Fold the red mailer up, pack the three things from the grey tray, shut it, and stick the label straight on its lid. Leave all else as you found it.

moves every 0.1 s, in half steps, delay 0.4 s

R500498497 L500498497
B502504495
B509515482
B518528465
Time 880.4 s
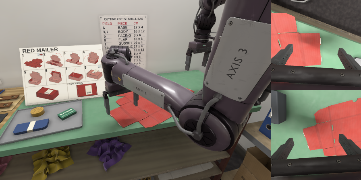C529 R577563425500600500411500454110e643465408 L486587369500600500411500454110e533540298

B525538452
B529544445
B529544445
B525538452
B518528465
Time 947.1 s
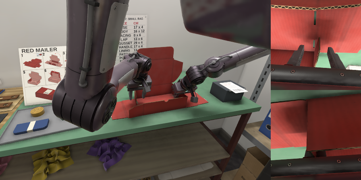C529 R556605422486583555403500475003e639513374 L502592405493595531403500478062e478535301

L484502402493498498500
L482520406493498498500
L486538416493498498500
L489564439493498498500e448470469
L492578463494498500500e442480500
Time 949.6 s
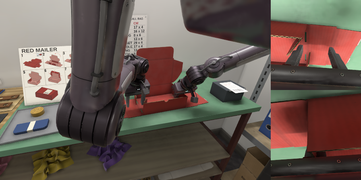C529 R556605422485582555403500475003e639513374 L503599394494598520403500474062e481536297

L501462507499500499500
L480430525496500498500
L454426527493500496500
L432444518493500493500
L414476505493500493500
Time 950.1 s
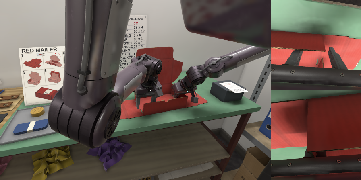C529 R556605421485582555403499474003e640513374 L510595391494598520403500474062e481536296

L404506498494500494500
L405532493494500494500
L414552494494500494500
L431570494494500494500
L446576496494500494500
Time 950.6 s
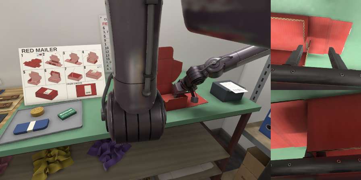C529 R556605421485582555403499474003e639513374 L491584395500599514404504474062e500537299

L469550496
hold
hold
hold
L502516496
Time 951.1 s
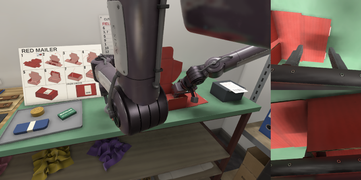C529 R556605421485582555403499474003e640513374 L474601394506599509404509474062e499538305

L504532493500498500500
L503528494
L503516497
L511506503
L521502505
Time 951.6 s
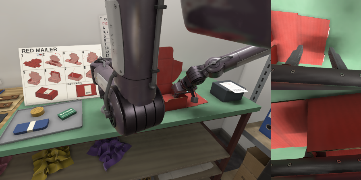C529 R556605422485582555403499474003e640513374 L475604393506599509404508473062e497538304

L521502505
L514502503
L514500503
L514498503500500497500
L514496503
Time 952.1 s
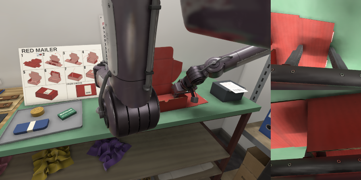C529 R556605422485582555403499474003e639513374 L477606393505599509404507473064e496538303

L514494503
L514490503
L515486505
L518480505
L521478505
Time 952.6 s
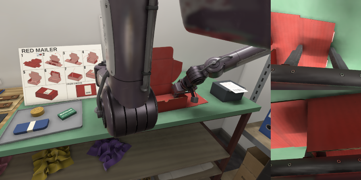C529 R556605422485582555403500474003e640513374 L477606393504600509404507472064e495538303

L525476506500502497507
L527472508
L532472511502500496500
L538474511
L544474511
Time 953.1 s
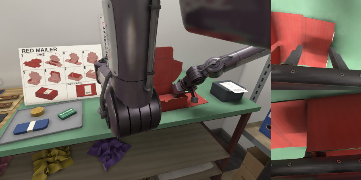C529 R556605422485582555403500474003e640513374 L478601393504600509404506472065e497538303

L541478511
L504486502
L465496489
L449520485
L456546486
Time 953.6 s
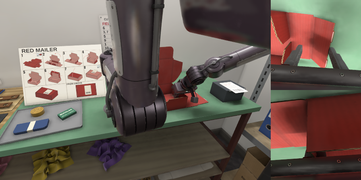C529 R556605422485582555403500474003e640513374 L483593395503600508404505473064e499538304

L478556494
L497550500e466502499
L514526503
L523502503
L528478506
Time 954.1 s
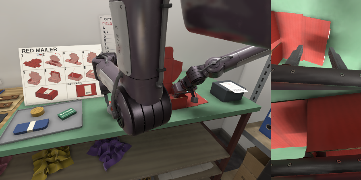C529 R556605422485582555403499474003e640513374 L475600393506599509404508473062e499538304

L532464508
L539466509498500507500
L539474509497502514500
L522486506
hold
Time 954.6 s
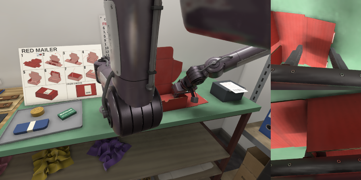C529 R556605422485582555403500474003e640513374 L479600394505600509404507472064e497538304

hold
L504500499500500500500
hold
hold
L503500500500500500460
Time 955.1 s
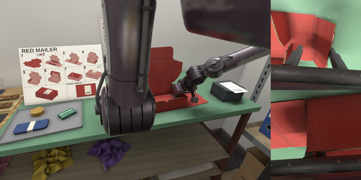C529 R556605422485582555403499474003e640513374 L484595395498600507404500473062e494538303

L503500500500500500460
L503500500500500497460
hold
L503500500500500500460
L501500499500500500460
hold
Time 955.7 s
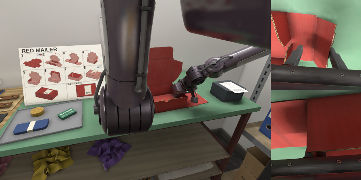C529 R556605422485582555403499474003e640513374 L485595396497600507404499473062e494538303

hold
hold
hold
L501498499
L501484499
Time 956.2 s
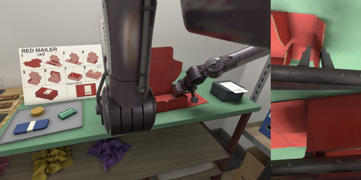C529 R556605422485582555403499474003e640513374 L485595396498600507404500473017e495538303

L506468500
L515454505
L527444508
L542446512
L555454517
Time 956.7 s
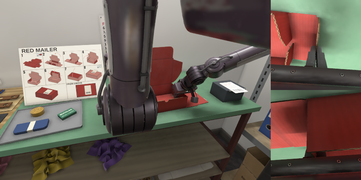C529 R556605422485582555403499474003e640513374 L485593396499600507404501473002e497538304

L566466520
L569480520
L546494514
hold
L504502502501500499500
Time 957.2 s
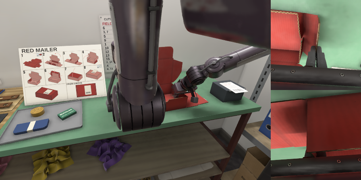C529 R556605422485582555403499474003e639513374 L495579398497600506404499473002e500538308

hold
hold
L501502501501500499540
L503504500501500499540
L506504500501500499540
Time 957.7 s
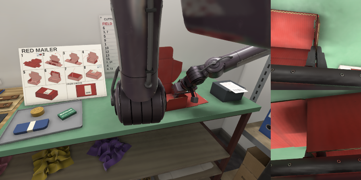C529 R556605422485582555403499474003e640513374 L503577400497600506404499473002e500537309

L506500500503500500540
L493480498508500500540
L476462492516500502536
L445464483522500506500
L419478475525500506500
L403494474527500508500
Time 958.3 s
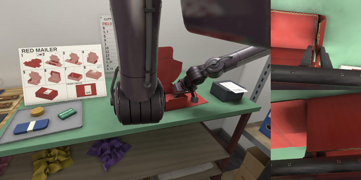C529 R556605422485582555403499474003e640513374 L504577401497600508404499473033e500538308

L403506474524498508500
L406520474515500505500
L417534477
L454554486
L496560498e445494483
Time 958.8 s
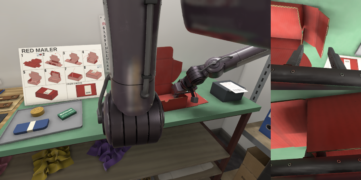C529 R556605422485582555403499474003e640513374 L487571396493596527404500473062e496537294

L545542512
L587516525
L608504530
L612504531
L608514532
